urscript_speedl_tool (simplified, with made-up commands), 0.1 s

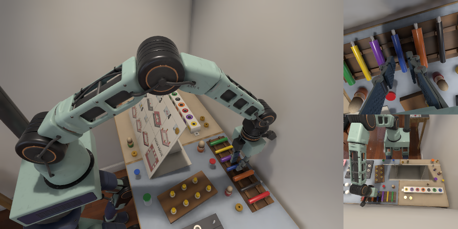R 264 661 392, 0 100 0, 37 0 -93, 27. Base. Camera 714, 0 70 71, 100 0 0

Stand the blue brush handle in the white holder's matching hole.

speedl(in_tool([-0.002, 0.002, 0.023, 0.00, 0.00, 0.00]), a=5)
rq_move(205)
set_base([0.000, 0.000, 0.00])
